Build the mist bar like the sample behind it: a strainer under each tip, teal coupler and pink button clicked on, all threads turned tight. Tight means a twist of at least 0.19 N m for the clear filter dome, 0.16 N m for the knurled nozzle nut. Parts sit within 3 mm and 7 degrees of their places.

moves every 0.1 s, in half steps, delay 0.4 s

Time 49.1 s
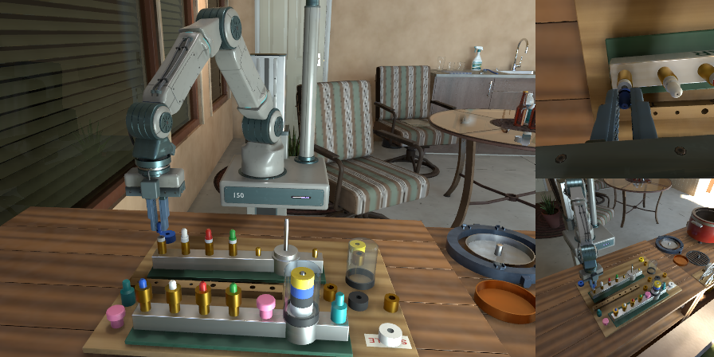C520 R441600440500600500600500496011e467498512

R500508500
hold
R500500500
hold
R500500500498500501513
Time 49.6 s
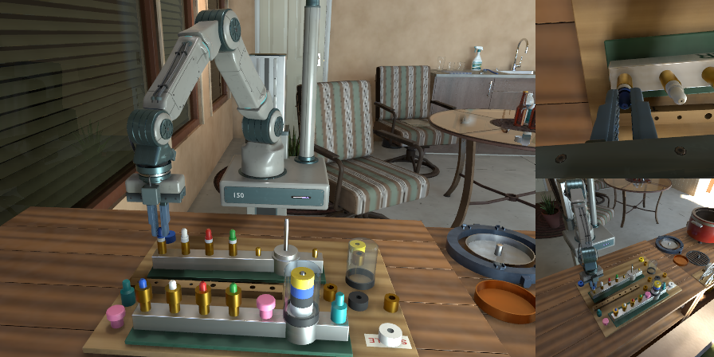C520 R441603440500600501600500496011e467499510

hold
hold
hold
R500496500
R498476496
R496458486
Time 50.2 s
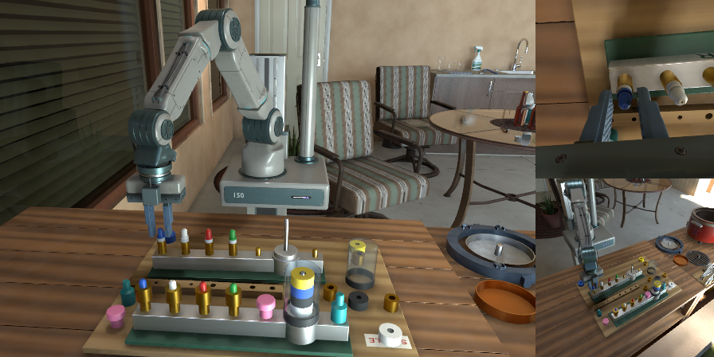C520 R441604440500600500600500496024e467499511

R488470459500500500503
R477496431
R471524417
R471538418
R476544423
R478542429
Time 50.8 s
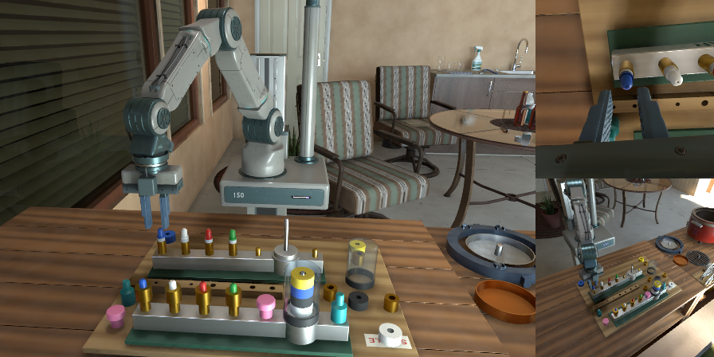C520 R440597436500600499600500496027e467499510

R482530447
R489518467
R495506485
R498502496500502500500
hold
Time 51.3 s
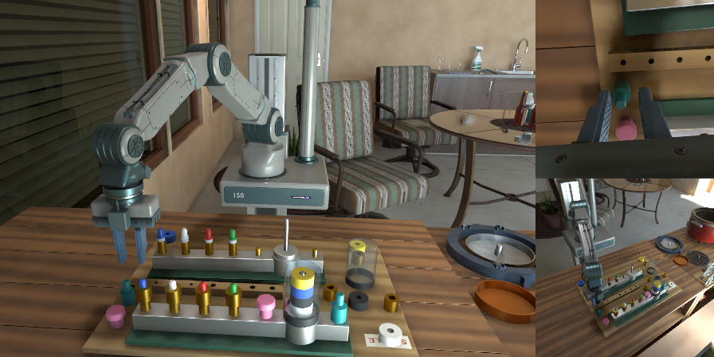C520 R433607414500600500600500496027e461520493

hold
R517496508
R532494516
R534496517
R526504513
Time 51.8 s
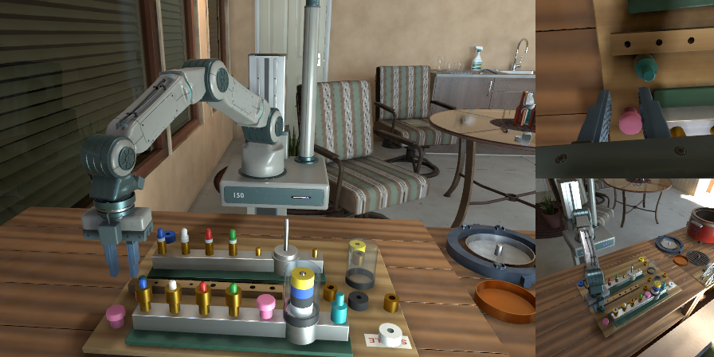C520 R431609410500600500600500496027e460526490

R514506507
hold
hold
hold
R500518500
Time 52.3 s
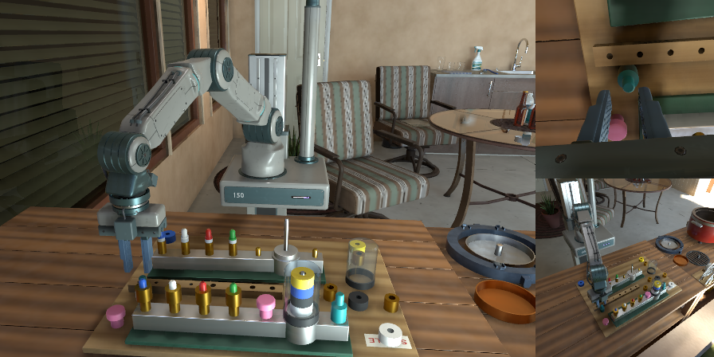C520 R437609413500600500600500496027e464520492

R500534500
R500538500
R500528500
R500514500
hold
